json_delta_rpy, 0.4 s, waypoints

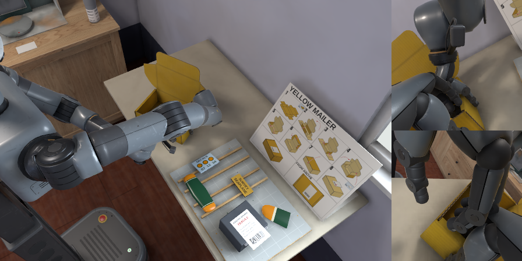R 576 -105 876, 6 -12 -99, -35 93 -13, 3, tips 16 22 125, 23 42 114, 6 42 112, -12 39 103. L 513 -128 936, 27 7 -96, -92 -29 -28, 37, tips 16 -20 123, 26 -73 124, 6 -74 125, -15 -73 121. Base. Camera 21 -731 2019, 41 42 -81, 71 -70 0

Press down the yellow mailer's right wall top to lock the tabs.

{"right": {"position": {"x": 1.5, "y": -1.2, "z": -11.0}, "rotation": {"roll": 0.0, "pitch": 0.2, "yaw": 0.4}, "grip": 0.01, "thumb": {"thumb_x": 1.1, "thumb_y": 29.6, "thumb_z": -7.2}, "index": {"index_x": -1.0, "index_y": -10.7, "index_z": -7.5}, "middle": {"middle_x": 0.0, "middle_y": -8.6, "middle_z": -6.9}, "ring": {"ring_x": 0.0, "ring_y": -1.0, "ring_z": 0.7}}, "left": {"position": {"x": 4.4, "y": 0.6, "z": -21.5}, "rotation": {"roll": 0.1, "pitch": 2.0, "yaw": -0.2}, "grip": 0.39, "thumb": {"thumb_x": -0.1, "thumb_y": -0.1, "thumb_z": 0.0}, "index": {"index_x": 0.0, "index_y": 0.8, "index_z": 0.5}, "middle": {"middle_x": 0.0, "middle_y": -0.3, "middle_z": -0.5}, "ring": {"ring_x": 0.1, "ring_y": -0.1, "ring_z": 0.0}}}
